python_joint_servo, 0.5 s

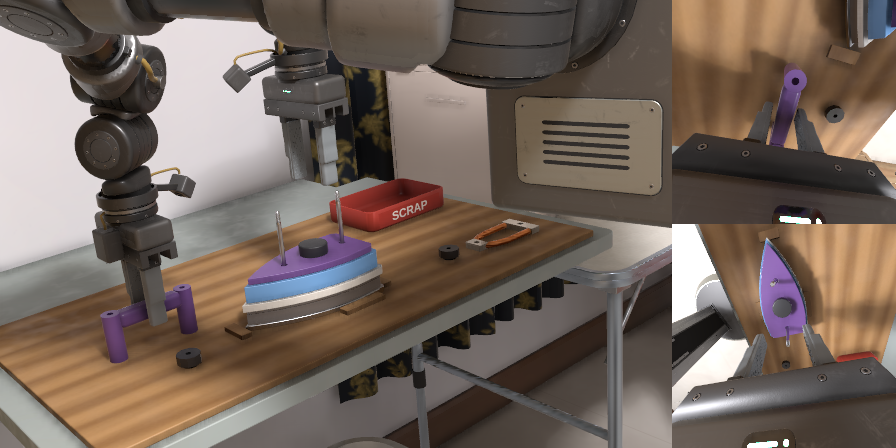R joints 111 -2 -109 95 -68 20 109, 479 7 962, -1 0 -100, 98 -20 0, 52. L joints 101 19 -127 84 -57 13 54, 584 214 836, 0 0 -100, -98 21 0, 32. Torso joints 702. Base. Camera -222 796 1237, 62 -72 -31, -78 -62 -10
right.servo_j([1.939, -0.034, -1.901, 1.665, -1.195, 0.340, 1.897])
right.gripper.move(0.052)
left.servo_j([1.755, 0.332, -2.221, 1.466, -0.999, 0.230, 0.937])
left.gripper.move(0.032)
torso.move(0.702)
base.move(0.000, 0.000, 0.000)

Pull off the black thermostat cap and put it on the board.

right.servo_j([1.839, -0.084, -1.948, 1.602, -1.162, 0.260, 1.884])
left.servo_j([1.838, 0.387, -2.154, 1.537, -1.038, 0.307, 0.949])
